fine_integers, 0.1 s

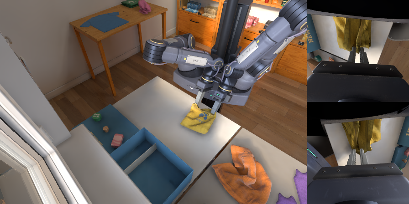R 281 8 77, 42 -9 -90, 88 -20 43, 13. L 307 108 77, 42 -9 -90, -88 20 -43, 12. Base. Camera 977 216 814, -55 -41 -72, -54 84 -6
28100,796,7676,21636,17267,3910,1276,30673,10770,7671,-17529,22032,-4990,1219,0,0,0

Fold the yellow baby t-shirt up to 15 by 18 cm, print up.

27920,812,7821,21813,17407,3684,1276,30546,10800,7920,-17655,22165,-4772,1211,-1,0,1
